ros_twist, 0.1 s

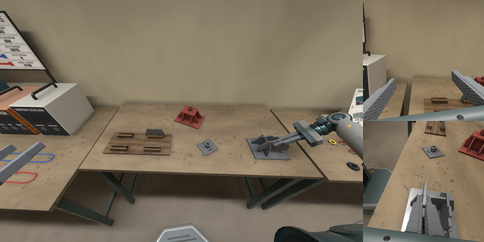R 477 -570 93, 11 75 -65, 99 -15 0, 6. L 426 483 300, 97 -22 -7, -20 -95 23, 128. Base. Camera 135 -11 638, 73 -8 -68, -11 -99 0

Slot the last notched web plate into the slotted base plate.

right_twist: {linear: {x: 0.004, y: 0.004, z: -0.026}, angular: {x: 0.00, y: 0.00, z: 0.00}}
right_gripper: {position: 0.000}
left_twist: {linear: {x: 0.000, y: 0.000, z: 0.000}, angular: {x: 0.00, y: 0.00, z: 0.00}}
left_gripper: {position: 0.128}
cmd_vel: {linear: {x: 0.000, y: 0.000}, angular: {z: 0.00}}
